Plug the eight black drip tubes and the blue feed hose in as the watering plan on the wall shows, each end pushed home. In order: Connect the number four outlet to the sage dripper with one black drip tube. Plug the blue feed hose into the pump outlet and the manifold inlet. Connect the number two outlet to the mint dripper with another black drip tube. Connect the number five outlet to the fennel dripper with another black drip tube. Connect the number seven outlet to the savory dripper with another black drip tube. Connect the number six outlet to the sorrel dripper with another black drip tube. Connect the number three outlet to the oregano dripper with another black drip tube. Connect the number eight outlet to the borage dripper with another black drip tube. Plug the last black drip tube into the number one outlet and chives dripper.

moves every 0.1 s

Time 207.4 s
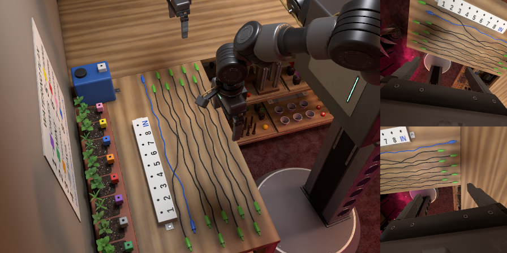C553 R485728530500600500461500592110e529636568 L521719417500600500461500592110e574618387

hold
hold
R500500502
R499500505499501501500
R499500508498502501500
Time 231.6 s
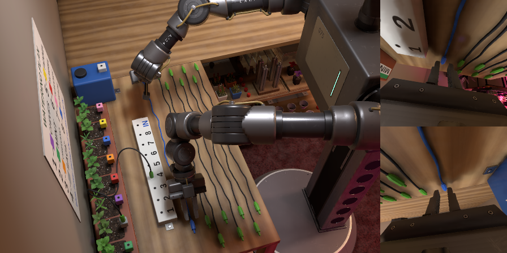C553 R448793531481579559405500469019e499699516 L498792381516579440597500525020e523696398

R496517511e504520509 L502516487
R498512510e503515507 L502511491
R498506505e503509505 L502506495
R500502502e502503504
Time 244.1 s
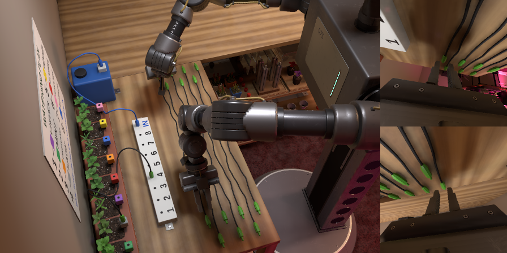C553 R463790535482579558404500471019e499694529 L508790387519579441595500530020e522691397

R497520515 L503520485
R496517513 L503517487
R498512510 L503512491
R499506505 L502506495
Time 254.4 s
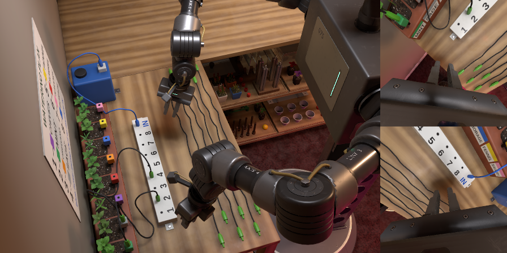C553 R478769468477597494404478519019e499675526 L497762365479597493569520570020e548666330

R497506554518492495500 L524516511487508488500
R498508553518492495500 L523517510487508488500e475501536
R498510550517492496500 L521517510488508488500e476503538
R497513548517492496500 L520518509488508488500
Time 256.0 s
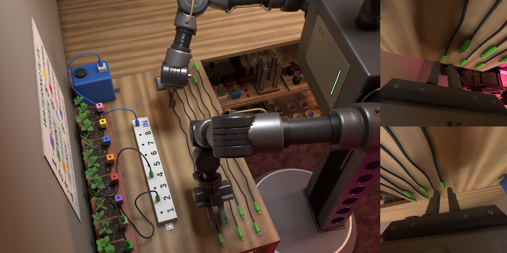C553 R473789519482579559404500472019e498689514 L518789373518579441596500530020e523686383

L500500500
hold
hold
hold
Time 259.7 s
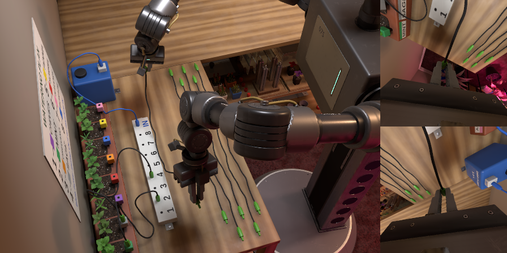C553 R454754506484594529401485493011e501663527 L500753379501595468585516550012e533655363

R471462473483508504500 L468468521513491512500
R471466472483508504500 L469474522512491512500e508487494
R471469472483508505500 L469478524512492513500
R473474472483508505500 L471484525512492513500
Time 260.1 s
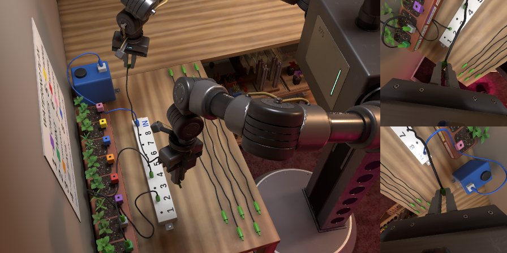C553 R443739494481598507402480509011e502659526 L487742388487598484575520563012e536649360

R475478473483508505500 L473489525512492512500
R476482472484508504500 L474495526512492512500
R477487473484508504500 L475500527513492512500
R479491473483509505500e498506503 L477504528513492512500
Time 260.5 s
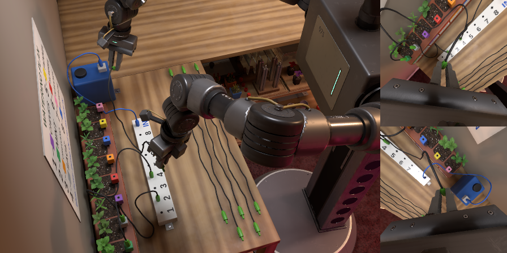C553 R434732484476597489405479523011e502660524 L477739397473596496564521574012e536652358

R481495475483509505500 L479508528513492512500
R484499477483508505500 L482513529512492513500
R486503478483508505500 L484518528512491513500e493522499
R487507478482508505500 L486521528512491512500
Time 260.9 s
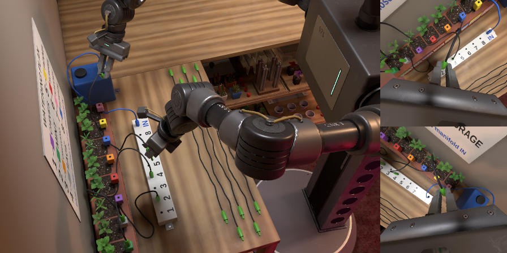C553 R426731472467589468411482541011e501665528 L467744409453588509549518585012e533661357

R489510479482508504500 L488525527513492512500
R491514481483508504500 L490529526513492513500
R493518482483508505500 L492531524512492513500
R496522484483508505500 L494534522512492512500
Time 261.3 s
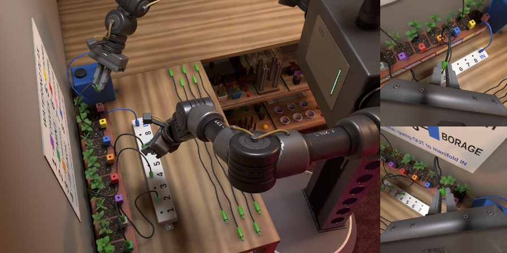C553 R422736463458577452417489555011e500677536 L462755420437576516536510593012e529675357

R497524487483508505500 L496536520512492512500e495545502
R498529490484508504500 L498539517511493511500e498545503
R499533491488506503500 L501540514508495509500e499541506
R500533494493503502500 L502537509504498505500
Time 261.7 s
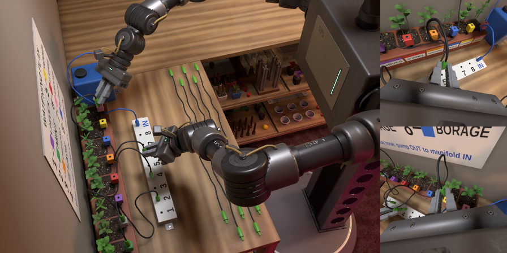C553 R421748459449564442424499565011e501693542 L460771427425563519525500597012e528693359

R500527496497501501500 L502530504
R501520498 L502521502
R501510499 L502510501500500500500
R501504500 L501504501
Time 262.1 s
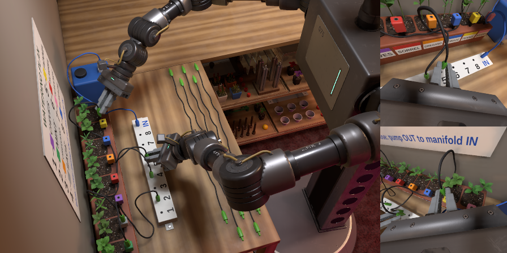C553 R421757458448562441425500566011e501700542 L461780429424562520525500597012e528701361

hold
hold
hold
hold
R501507500499500500500 L501507500
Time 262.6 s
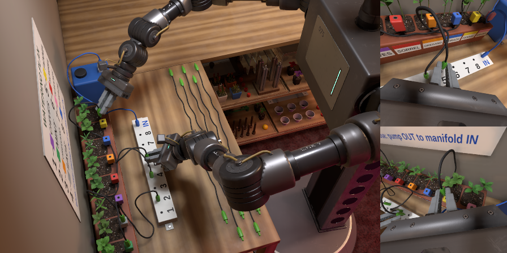C553 R421757458448562441425500566011e501700542 L461780429424562520525500597012e528701361

R501514501498500500500 L502514500
R501516501e501507500 L502516500
R500512501e500504499 L501512500e500506503
R500511500 L500511500e500505504
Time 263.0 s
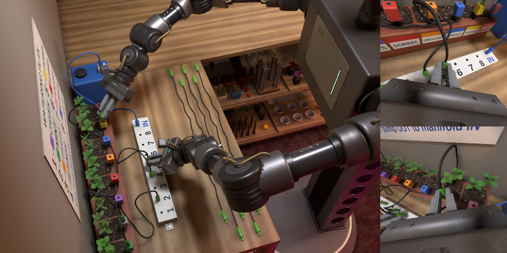C553 R422763458448561440425501566011e502703542 L461786429424562520525500597012e529705362

R500511499 L500511500e500505504
R500508500 L500509500
L500504500
hold
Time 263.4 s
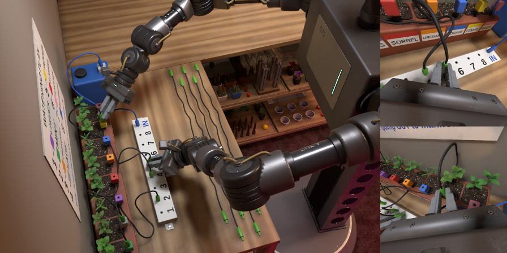C553 R422764458447560440425501566011e502705541 L462788429423561520525500597012e529706363

hold
hold
R500513499502500498500 L499510500500500498500
R500521499503500497500 L499517500499500497500
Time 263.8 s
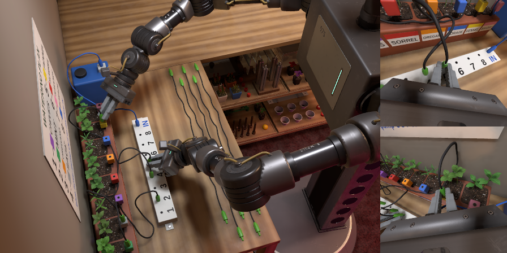C553 R422765458447560440425501566011e502705541 L462788429423561520524500597012e529707363

R500526499503500496500 L499522500499500496500
R499530499503499494500 L499527500498501494500
R499530499 L499529500
R500528499 L499530500498501492500
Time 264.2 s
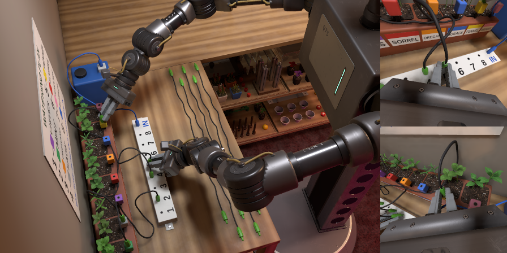C553 R422766458447560441426500567011e502707538 L462788429422559519524500597012e529708363

R500528499504499494500
R500526499 L497527500
R500513499502499496500 L496514501498502495500e498498505
R500501499500499498500 L495502501499502497500
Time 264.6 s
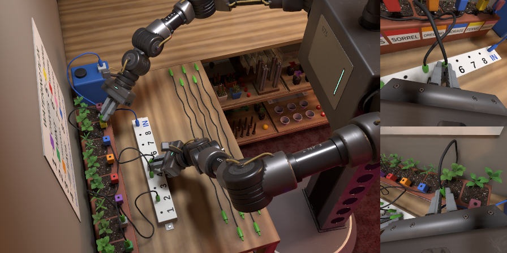C553 R422766458447560441426500567011e502707539 L463789429423560519524499597012e529708363

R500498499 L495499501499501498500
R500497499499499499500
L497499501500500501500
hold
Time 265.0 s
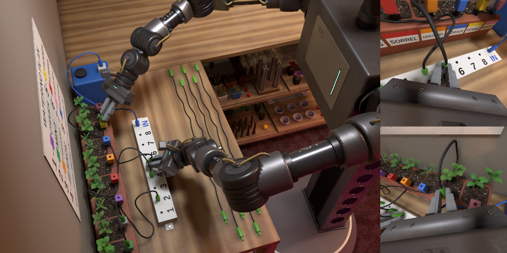C553 R422766458448561440425501566011e502706541 L461789429424561520525500597012e529707363

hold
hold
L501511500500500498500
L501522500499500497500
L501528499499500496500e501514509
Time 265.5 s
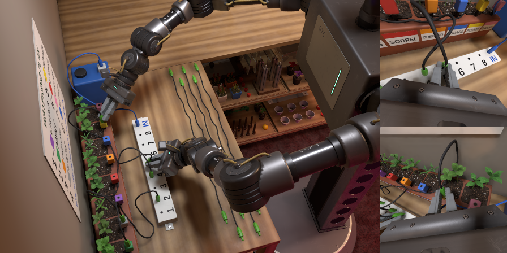C553 R422766458448561441425501567011e502706540 L461789429423560520524499597012e529708363

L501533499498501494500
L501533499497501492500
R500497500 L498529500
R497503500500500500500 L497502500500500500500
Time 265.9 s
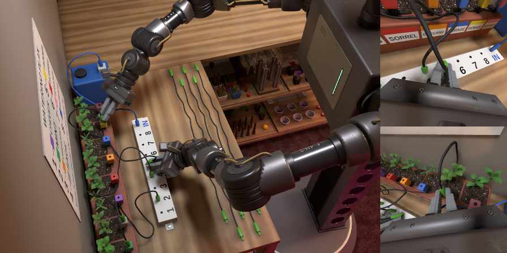C553 R422766458447561441426500567011e502706540 L462791429423561519524500597012e529709364

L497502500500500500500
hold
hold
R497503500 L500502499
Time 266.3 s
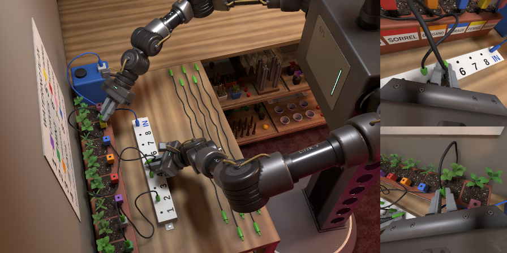C553 R422766458448561441425501567011e502706540 L461791429423561519524500597012e529709364

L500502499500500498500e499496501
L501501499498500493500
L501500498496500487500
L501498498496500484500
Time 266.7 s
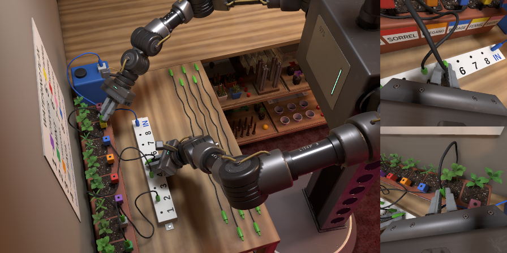C553 R422766458448561441425501567011e502706540 L461791429429568518524500597012e528707365

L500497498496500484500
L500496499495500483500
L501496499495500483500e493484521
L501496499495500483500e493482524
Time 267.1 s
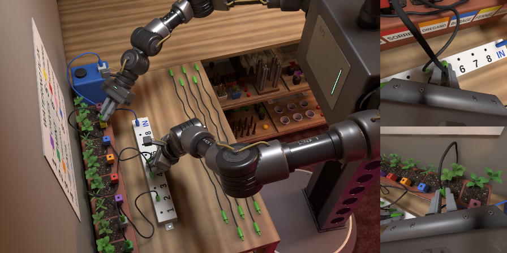C553 R422766458448561441425501567011e502706540 L462789428447584514524499597012e526701371

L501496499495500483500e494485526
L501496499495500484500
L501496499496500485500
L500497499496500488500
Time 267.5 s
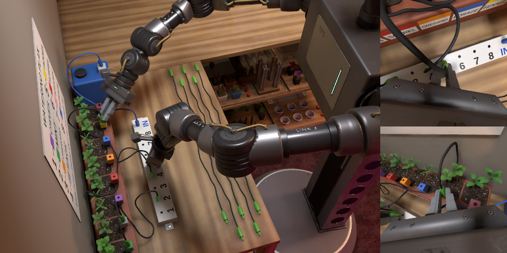C553 R422766458448561441425501567011e502706540 L463787428467594509524499597012e523696381

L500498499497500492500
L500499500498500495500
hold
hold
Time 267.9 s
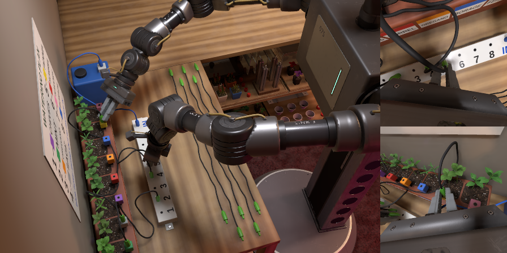C553 R422766458448561441425501567011e502706540 L463786428476597506524500597011e523695387

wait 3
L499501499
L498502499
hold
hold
